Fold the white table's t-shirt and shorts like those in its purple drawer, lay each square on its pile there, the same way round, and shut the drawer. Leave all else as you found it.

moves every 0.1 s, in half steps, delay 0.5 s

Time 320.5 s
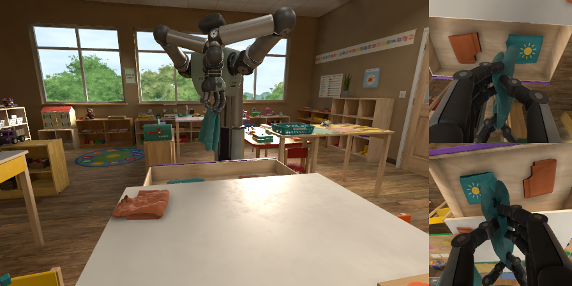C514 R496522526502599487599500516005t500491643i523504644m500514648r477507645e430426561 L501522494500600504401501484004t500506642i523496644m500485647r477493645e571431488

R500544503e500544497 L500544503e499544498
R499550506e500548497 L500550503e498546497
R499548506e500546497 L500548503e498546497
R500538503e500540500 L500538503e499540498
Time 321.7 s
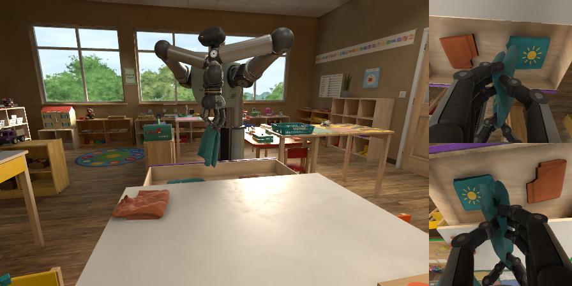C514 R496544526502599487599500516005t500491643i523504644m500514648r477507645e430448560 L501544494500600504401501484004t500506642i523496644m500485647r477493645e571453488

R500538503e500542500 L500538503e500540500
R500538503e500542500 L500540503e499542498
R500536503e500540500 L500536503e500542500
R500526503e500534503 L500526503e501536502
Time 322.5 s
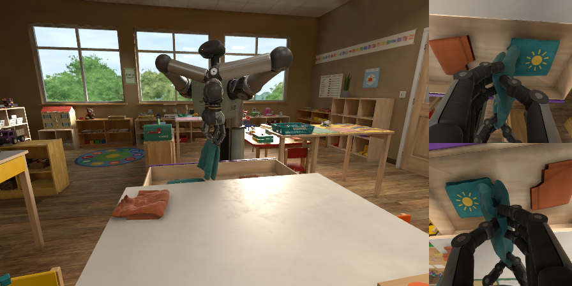C514 R496562526502599487599500516005t500491643i523504644m500514648r477507645e430466561 L501562494500600504401501484004t500506642i523496644m500485647r477493645e571471488

hold
hold
hold
hold
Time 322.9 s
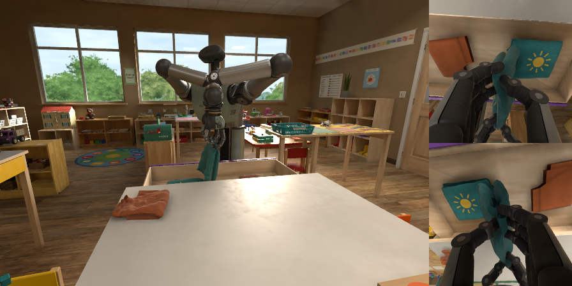C514 R496564526502599487599500516005t500491643i523504644m500514648r477507645e430468561 L501564494500600504401500484004t500506642i523496644m500485647r477493645e571474488

hold
R492498499501492494500 L503498498498494494500
R486498495502486486500 L504498495497488487500e469478499
R485500497504488479500 L498500497501490482500e443462501
R487500500506494475500 L492498499505496476500
R488498501505496471500 L489498499505500471500e404464500
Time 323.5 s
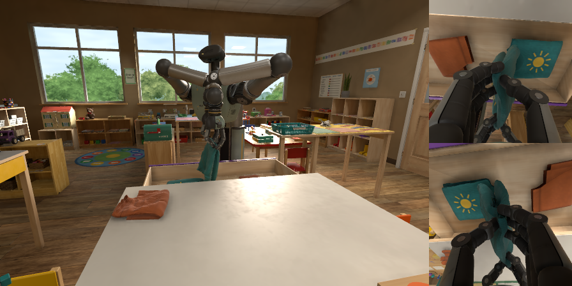C514 R496564526502599487599500516005t500491643i523504644m500514648r477507645e430468561 L501564494500600504401501484004t500506642i523496644m500485647r477493645e571474488

R488500501505496471500t500512495 L489500499507502470500e392462507
R488500501505496471500 L487498500507502470500e393464515
R491500502506496472500 L490498500505500474500e402472520
R493498500506498478500 L493500500504500479500e419482519
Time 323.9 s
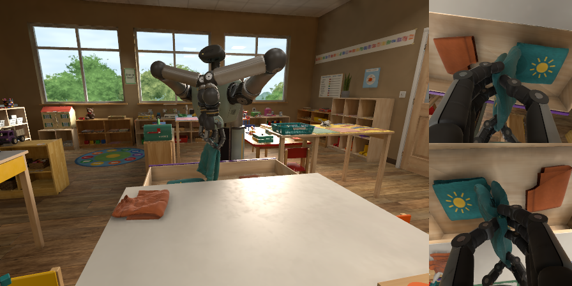C514 R493564525517598490596486524005t500492643i523504644m500514648r477507645e418472564 L501564493513599505403514478004t500506642i523496644m500485647r477493645e560467488

R496498501503498485500r500494498 L496500501503500485500
R497498502501500492500i500497499 L498498501
R500498503
Rr500493497
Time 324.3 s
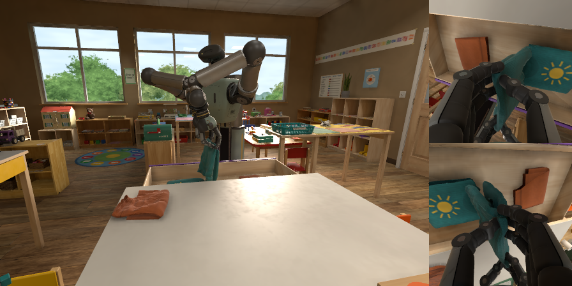C514 R491565524537593495590465526004t500492643i523504644m500514648r477507645e404481568 L499564492534593510409536480004t500506642i523496644m500485648r477493645e538460491

Rm500486495
hold
Rt500512494
hold
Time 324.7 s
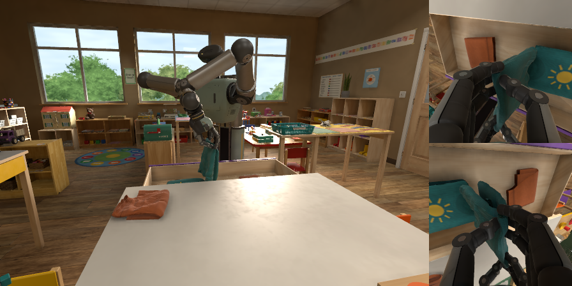C514 R491564524544590497587458526004t500493643i523504644m500514648r477507646e400484570 L498564492541591511411542481004t500506642i523496644m500485648r477492645e531459492

hold
hold
hold
hold
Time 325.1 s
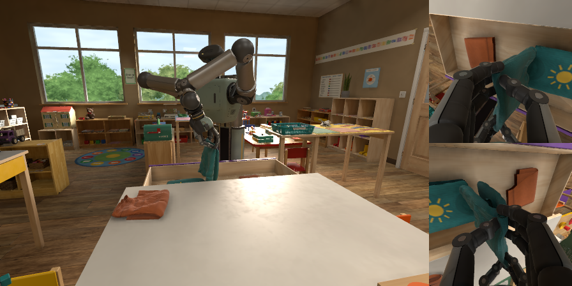C514 R491564524544590497587458526004t500493643i523503644m500515648r477507646e400484570 L498564492541591511411542481004t500506642i523496644m500485648r477492645e531459492

hold
hold
hold
hold
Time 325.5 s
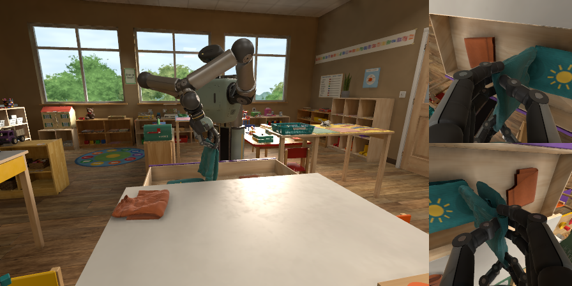C514 R491564524544590497587458526004t500493643i523503644m500515648r477507646e400484570 L498564492541591511411542481004t500506642i523496644m500485648r477492645e531459492

hold
hold
R505508504 L504508505499500498500
R511518501500498500500 L509518508
R517526502 L515526509e496510495
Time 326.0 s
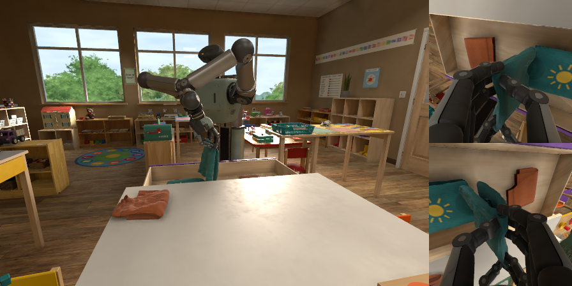C514 R491564524544590497587458526004t500493643i523503644m500515648r477507646e400484570 L498564492541591511411542481004t500506642i523496644m500485648r477492645e531459492

R516528505 L516528508
R509528505 L509528505i500501500
R501524504 L500524503
R487516500 L487516500
R474508495 L475510497t500490496
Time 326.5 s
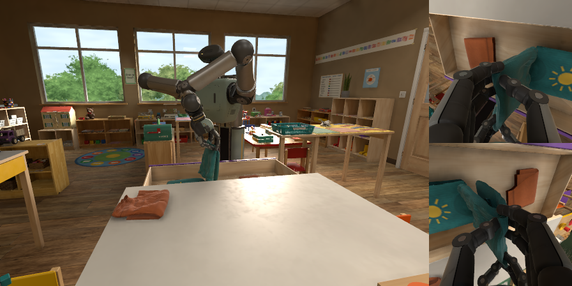C514 R493568524544590498587458526004t500493643i523503644m500515648r477507646e402487568 L500568493541590511412543481003t500506642i523496644m500485648r477493645e531460492

R461504495 L461504495m500514495
R454502493 L454500493
R451502492 L451502492498500501500t500490495i500501499
R451502492e479494519 L450504491r500506497
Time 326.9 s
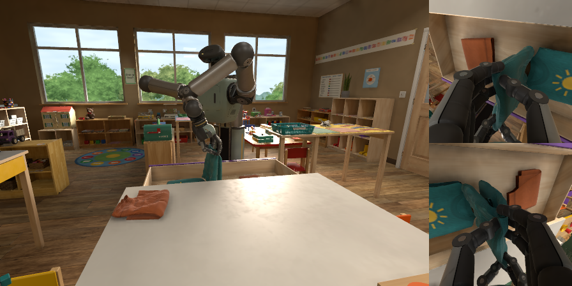C514 R492574524544590498587458526004t500493643i523503644m500515648r477507646e402490568 L499574493541590511412543481003t500506642i523497644m500485648r477493645e530463490

R448504492e477496520 L450506491
R448508492e479500519 L450508491i500501500
R451514492500502503500e487502513 L450512491498500501500r500506498
R453518491e490500510 L453518491498500504500
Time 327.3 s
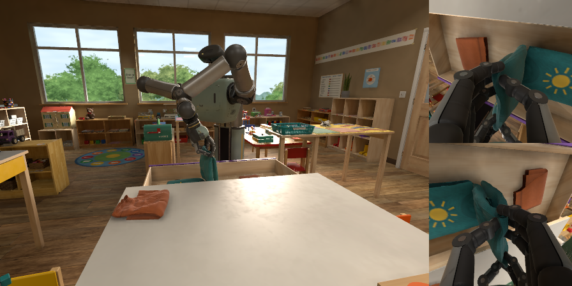C514 R484575522544590497587458526004t500493643i523503644m500515648r477507646e397490571 L490575491541591511412542481003t500505642i523497644m500484648r477492645e521465491

R454522493498500504500e487508510 L455522491
R458522492498500504500e492508506 L461524492498500504500m500515495
R475514497 L475516497498500504500
hold
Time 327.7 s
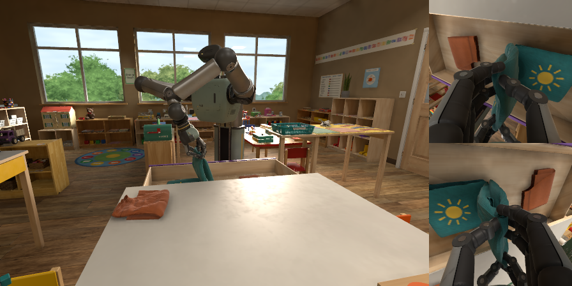C514 R473577519543590497587459526004t500493643i523503644m500515648r477507646e393490575 L479577489541591511411542480003t500505642i523498643m500484648r477492645e511468494

R502498503
hold
hold
hold
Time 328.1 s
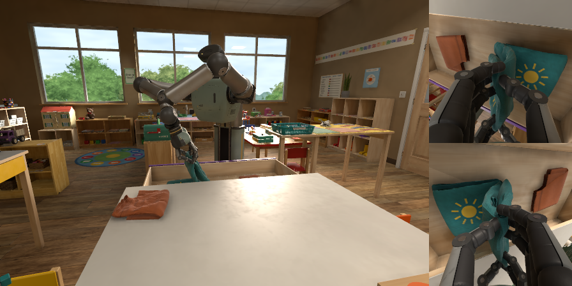C514 R464582517542591496588461526004t500493643i523503644m500515648r477507646e391491577 L471582487539592510410540480003t500505642i523498643m500484648r477492646e504473495

R498498501 L498500501
R498498501
hold
L501498502
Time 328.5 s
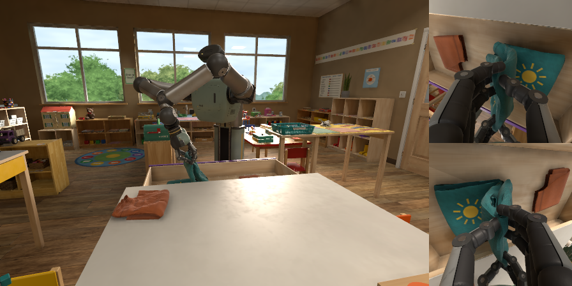C514 R464582517541591496588461526004t500493643i523503644m500515648r477507646e391491577 L471582487538592510410539480003t500505642i523498643m500484648r477492646e505473495

hold
hold
hold
hold
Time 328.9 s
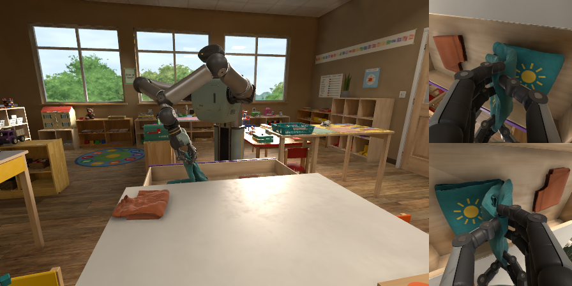C514 R464582517541591496588461526004t500493643i523503644m500515648r477507646e391491577 L470582487538592510410539480003t500505642i523498643m500484648r477492646e504473495

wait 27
R488508497500502503500 L489508499500500503500
R475520494499502506500 L476518495
R464530492499502506500 L465530494500500503500
R457538493499502506500 L458538492499500506500
R454544493498500504500 L455544491499502506500
R454548493496500505500 L454548493498502507500
R455550491498502507500 L455552491498500507500e467558510
R458554492499502508500 L460554490497500510500e474568505
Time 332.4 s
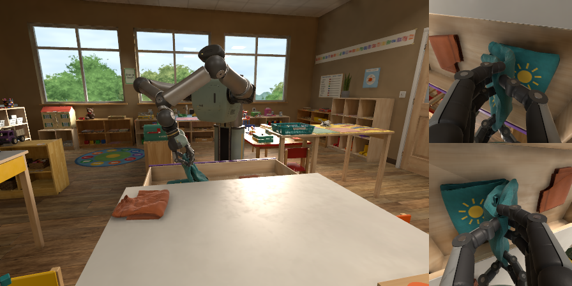C514 R459586516539592496590464525004t500493643i523503644m500515648r477507646e391492577 L466586486536593510410538480003t500505642i523498643m500484648r477493646e500477496

R464554492497502510500 L465554494497500510500e479562506
R471552495497500510500 L471552495496500508500e484560502
R476546498498500507500 L478548497493500508500
R480540497496502505500 L482542499491500505500
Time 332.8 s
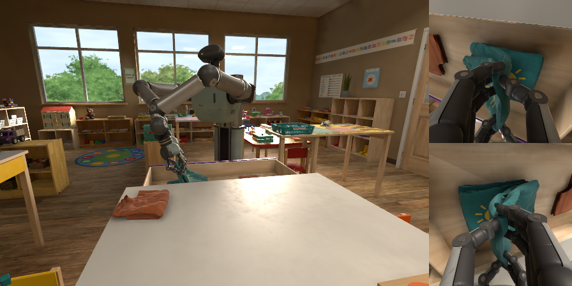C514 R449597514535594495591467525004t500493643i523503644m500515648r477507646e390497577 L455597483532594509408533480003t500506642i523498643m500484648r477493646e493487498

R484536499498502504500 L486534498491500502500
R490528500 L490528500t500489495
R497516500 L497516500496500501500
R500504500
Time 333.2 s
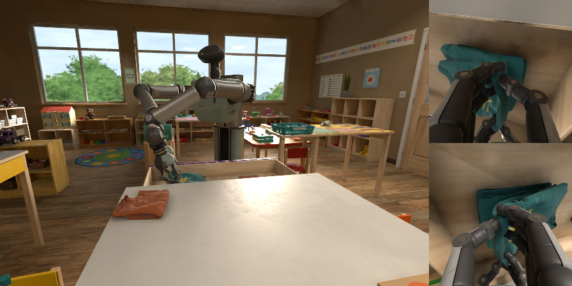C514 R442608512529595493593473525004t500492643i523503644m500515648r477507646e391502576 L448608482527596507406528479003t500506642i523498643m500484648r477493646e490499499

Lr500507497
Li500501500
hold
L501498502
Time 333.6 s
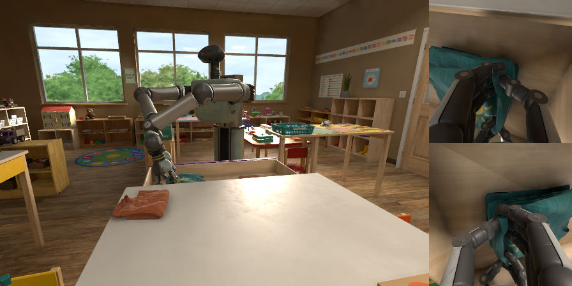C514 R439615511528596492594475525005t500492643i523503644m500515648r477507646e391506575 L446615481526596502406526478003t500506642i523498643m500484648r477493646e487504501

hold
Lm500515494
hold
hold
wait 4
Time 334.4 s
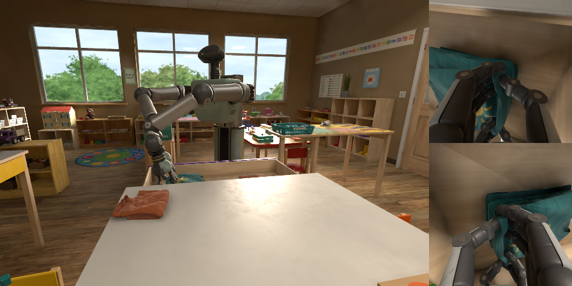C514 R439615511528596492594475525005t500492643i523503644m500515648r477507646e391506575 L446615481526597502406526478003t500506643i523499643m500484648r477493646e487504501

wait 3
R498500501t500510496i500499500m500487495r500495498 L498498501t500491496i500499500m500514495r500506498
R493500500t500504498i500503501m500491496r500498499 L496498501t500497498i500496501m500510496r500502499
R490498500t500494501i500510502m500498498r500506500 L493498500t500507502i500489503m500503498r500495501
R490496500t500495502i500508502m500497498r500504501 L493498500i500491503m500505498r500497501
R493496500t500491502i500511502m500500499r500507501 L493498500t500510502i500489502m500501498r500494500
R493498500m500499499r500504501 L493498500i500495501m500503498r500496500
R492498499t500491501i500508501m500503499r500506500 L493496500t500509501i500494501m500498499r500494500
R492496499t500497500i500501500m500501499r500501500 L494496499t500503500i500498500m500499500r500498500
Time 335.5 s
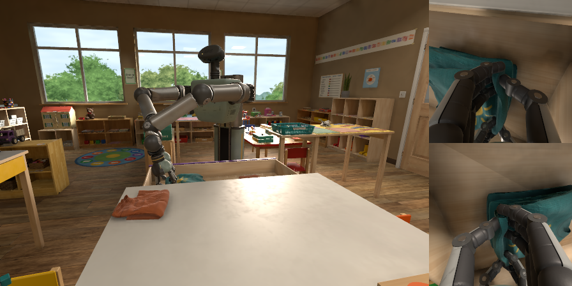C514 R437615511528596492594475525008t500489644i523508645m500515648r477510646e391506575 L444614481526597502406526478006t500509644i523493645m500485648r477490646e486504502

R494496499t500497500i500503500m500504499r500504500 L496498501t500503500i500496500m500495501r500496500
Rt500496500i500505500m500506500r500506500e506492495 L498498501t500505500i500493500m500493501r500494500
Rt500492500i500508500m500509501r500510500 Lt500508500i500490500m500490500r500491500
R501498502t500492500i500509500m500509501r500509500 L501498502t500509500i500490500m500490500r500491500
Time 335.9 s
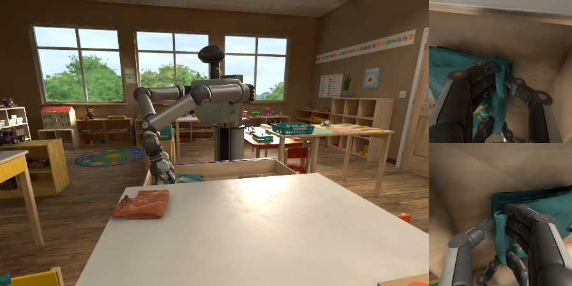C514 R435614511528596492594475525017t500481646i523517647m500516647r477516647e391505576 L442614480526597502406526478014t500518645i523485647m500486646r477485647e484505504

Ri500506500
Li500497500
hold
hold
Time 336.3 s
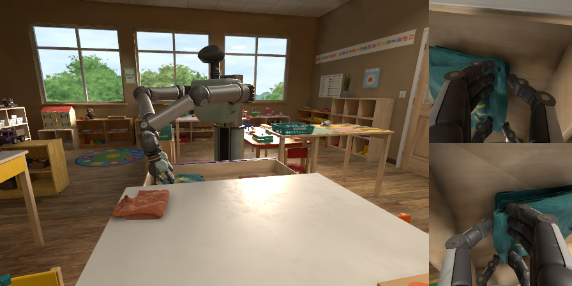C514 R435614510528596492594475525026t500478646i523521647m500521646r477521647e391504576 L441614480526597502406526478025t500522645i523479647m500480647r477480647e483506505

L504498502
L505498504
hold
hold
hold
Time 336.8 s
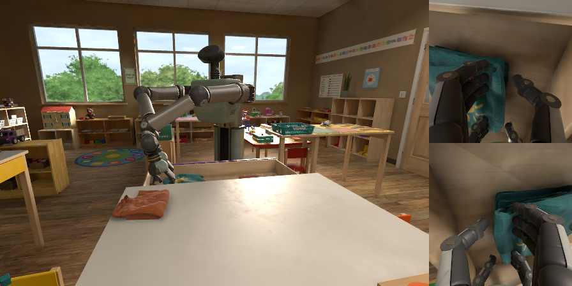C514 R435614510528596492594475525037t500472645i523527647m500527647r477527647e391504576 L441614480526597502406526478038t500529645i523473647m500473647r477474647e483506505

R502488499 L501488502
R503478498 L501476502
R502472499 L501472502
R502472499 L501472502
R500472500 L501470502
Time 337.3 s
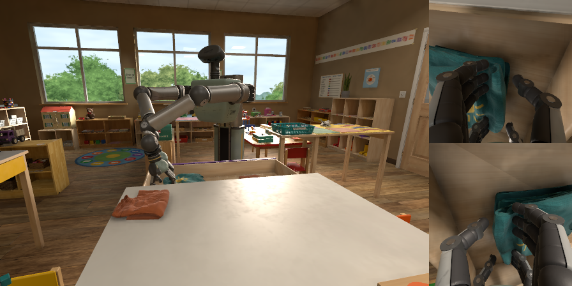C514 R435614511528596492594475525037t500472645i523527647m500527647r477527647e391504576 L442614480526597502406526478038t500529645i523473647m500473647r477474647e483506505

R498470501 L503470500502500499500
R498466504 L503468500
R498464507 L501464502t500501500i500498500m500499500r500498500
R495460509502504503500 L502460503501506504500t500502500m500498500
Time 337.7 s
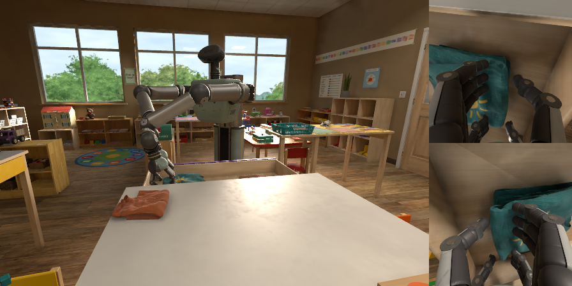C514 R435609510528596492594475525037t500472645i523527647m500527647r477527647e390501576 L441609480526597502406526478038t500529645i523473647m500473647r477473647e484502504

R491456512503508508500 L505460504500512507500r500498500
R489456516505510509500 L507458500502514509500
R487454520503512508500 L506456498502514509500
R481452522503512508500 L508456497502516509500
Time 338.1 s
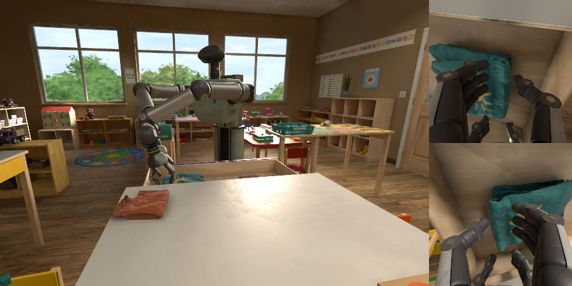C514 R434602510528596492594475525037t500472645i523527647m500527647r477527647e389497578 L441602480526596502406526478038t500529645i523473647m500473647r477473647e484497504

R477454525503510508500 L510460493502516509500
R472458529506510508500 L511462489502514509500
R467460533506512508500 L513464485502514509500
R461464535505512509500e488468527 L515470481502516509500
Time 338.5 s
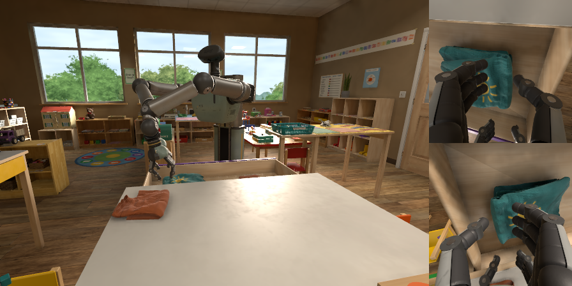C514 R431593513522597493596480517037t500472645i523527647m500527647r477527647e387490581 L442593480521598501403521488041t500530645i523471647m500471647r477471647e491488499

R452468537505512509500e488470530 L518476474502516509500
R446474541505514509500e486476534 L520480470502514509500e535496480
R443478544505514509500 L522484466502514509500e539506478
R440480544506512511500 L524486462502514509500e539508478
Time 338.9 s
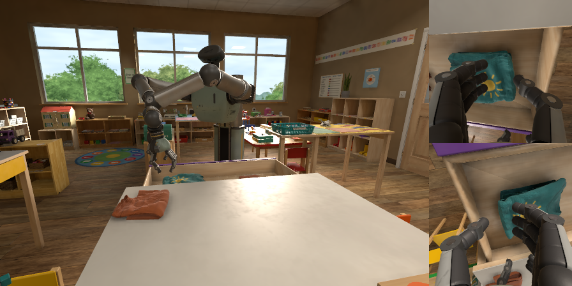C514 R425584519516599495598485508037t500472645i523527647m500527647r477527647e385483586 L444585477514599500401514500042t500530645i523471647m500471647r477471647e499481496

R437484546506512511500 L525490460502514509500e534506482
R435486547505514509500 L525492458502516509500e529504485
R439486545505512509500 L524494459500514507500e530506487
R462490529 L516494475501508504500e515510491
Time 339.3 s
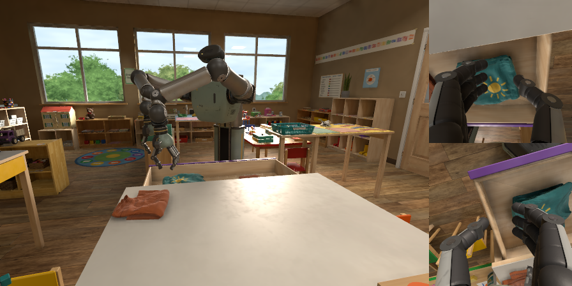C514 R415578527509599496600491499037t500472645i523527647m500527647r477527647e381477595 L447581472508600500401508510042t500530645i523471647m500471647r477471647e508478491

R487496510502502503500
hold
hold
hold
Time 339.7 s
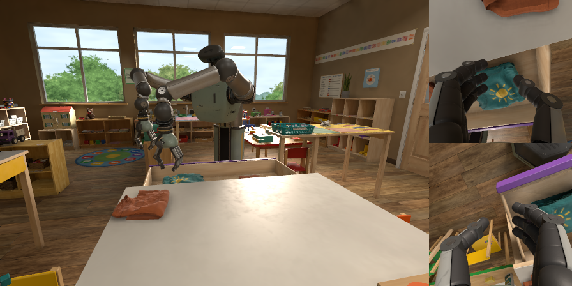C514 R400575536502600499599498489037t500472645i523527647m500527647r477527647e377474604 L452579462502600500402502521042t500530645i523471647m500471647r477471647e516479488

hold
R502498503
L500498503
hold
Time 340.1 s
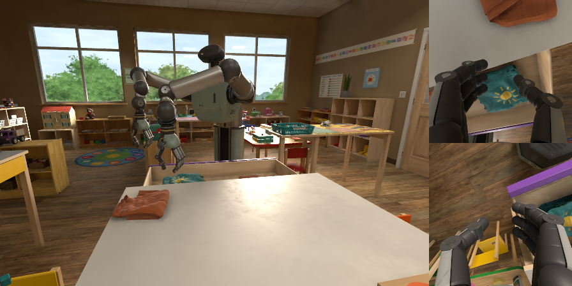C514 R397575539500600501599500487038t500472645i523527647m500527647r477527647e377474604 L453579460501600501403500523042t500530645i523471647m500471647r477471647e517479487

hold
hold
B502499501
B509496508
B519491518
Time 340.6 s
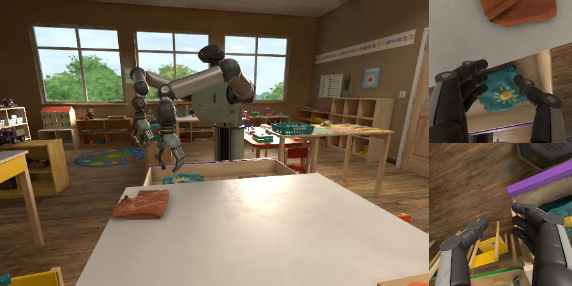C514 R397575539500600500599500487038t500472645i523527647m500527647r477527647e377474604 L452579460501600501403500523042t500530645i523471647m500471647r477471647e517479487

B529486527
B537482533
B544479539
B548478543
B549478545
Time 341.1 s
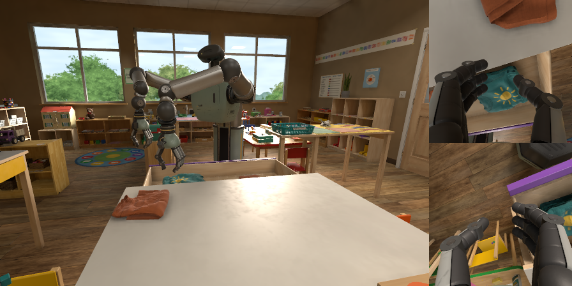C514 R396574534499600500599501490038t500472645i523527647m500527647r477527647e374474599 L453578457500600500402500521042t500530645i523471647m500471647r477471647e516479485

B549478545
B545479542
B541481537
B534484531
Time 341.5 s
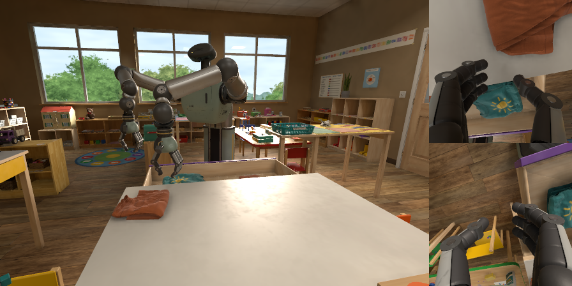C514 R386575508500600500600500503038t500472645i523527647m500527647r477527647e359474573 L453579439501600501400501508042t500530645i523471647m500471647r477471647e513480477

B526488524
B516493516
B506497506
hold
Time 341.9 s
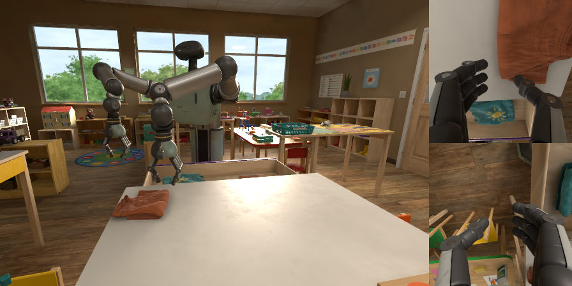C514 R382575486500600501599500514038t500472645i523527647m500527647r477527647e346474544 L457579425501600501400501497042t500530645i523471647m500471647r477471647e512479468

hold
R501498502
hold
hold
